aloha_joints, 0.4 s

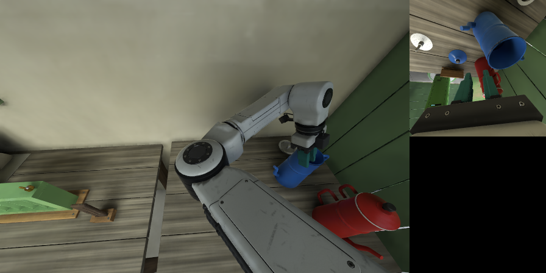R joints -33 69 87 98 -95 -90 92, 691 -199 248, -35 -26 -90, 43 -90 10, 26. Torso joints 556. Base. Head -10 50. Camera 518 182 653, 63 -11 -77, -17 -98 0
[-0.584, 1.205, 1.527, 1.703, -1.661, -1.576, 1.602, 0.28, 0.556, 0.000, 0.000, 0.000, -0.174, 0.873]

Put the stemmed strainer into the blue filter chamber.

[-0.793, 1.232, 1.664, 2.015, -1.395, -1.542, 1.647, 0.28, 0.556, 0.000, 0.000, 0.000, -0.174, 0.873]
